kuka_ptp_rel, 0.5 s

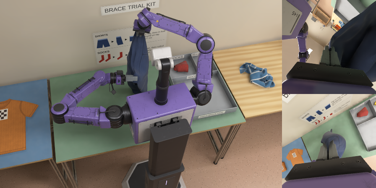R joints 153 14 68 79 95 104 45, 486 -17 606, 44 4 -90, -31 -93 -19, 8. L joints 92 74 81 131 3 -49 -50, 348 49 383, -17 -98 -14, 89 -9 -45, 7. Torso joints 836. Base. Camera -767 381 1770, 57 -19 -80, -30 -95 1

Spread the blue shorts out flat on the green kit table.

R: PTP_REL {A1 -1.30, A2 2.11, A3 -1.68, A4 -0.19, A5 -1.09, A6 -1.99, A7 7.98}
R: GRIP(8.5)
L: PTP_REL {A1 11.62, A2 -1.80, A3 -2.43, A4 5.40, A5 -7.26, A6 7.88, A7 25.55}
L: GRIP(4.3)
